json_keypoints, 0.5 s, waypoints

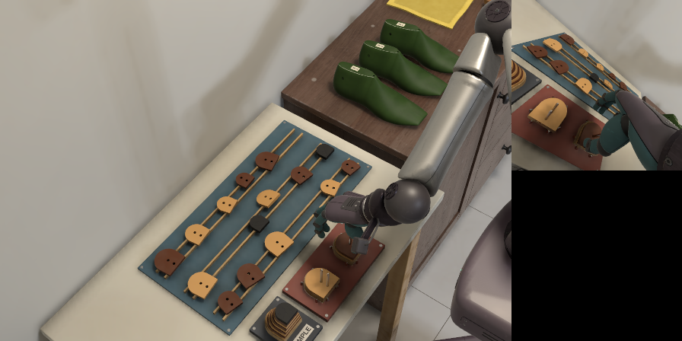R 403 76 59, 2 1 -100, 100 1 2, 58, tips 15 10 124, 24 83 125, 6 83 125, -10 42 58, -22 40 52. Base. Camera 29 710 1211, 42 -46 -78, -79 -61 -6
{"arm": {"points": [400.9, 75.0, 179.3, 364.6, 75.1, 58.5, 442.3, 76.2, 60.2], "thumb": [14.7, 10.1, 124.3], "index": [23.8, 82.8, 125.2], "middle": [5.9, 82.8, 125.0], "ring": [-10.0, 41.7, 58.2], "little": [-22.0, 40.2, 52.4]}, "base": [0.0, 0.0, 0.000]}

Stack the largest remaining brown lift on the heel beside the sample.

{"arm": {"points": [511.2, 243.1, 181.6, 473.8, 241.3, 61.0, 552.2, 245.3, 62.2], "thumb": [14.8, 9.9, 124.3], "index": [23.8, 82.9, 125.2], "middle": [5.9, 82.7, 125.1], "ring": [-9.9, 40.3, 65.2], "little": [-20.8, 38.6, 59.6]}}
